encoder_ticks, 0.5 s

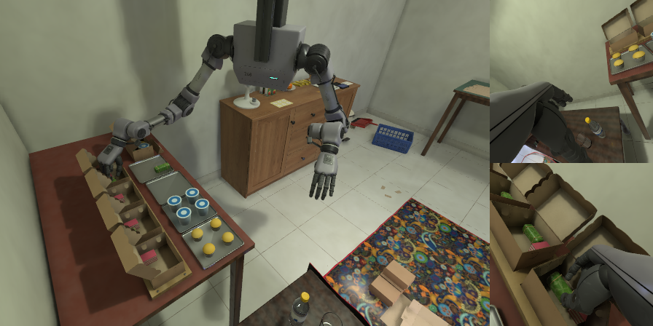R joints 15 29 78 26 -50 3, 573 -503 860, 12 -3 -99, 98 -14 12, 12, tips 15 27 124, 22 65 126, 5 44 74, -11 40 66, -27 38 60. L joints -16 28 133 13 -67 20, 419 340 956, 18 0 -98, -98 0 -18, 96, tips 15 12 123, 26 -105 124, 5 -106 125, -16 -106 122, -40 -102 103. Torso joints 503. Base. Camera 1190 297 1583, -77 -25 -59, -34 94 5
2214,2381,2938,2341,1474,2081,12,15,27,124,22,65,126,5,44,74,-11,40,66,-27,38,60,1863,2364,3558,2195,1285,2278,96,15,12,123,26,-105,124,5,-106,125,-16,-106,122,-40,-102,103,503,0,0,2048

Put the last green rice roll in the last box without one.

2305,2455,2808,2763,1348,1477,11,15,28,124,22,64,125,5,44,74,-11,40,66,-27,38,60,1863,2363,3557,2194,1284,2277,96,15,12,123,26,-105,124,5,-106,125,-16,-106,122,-40,-102,103,503,0,0,2048
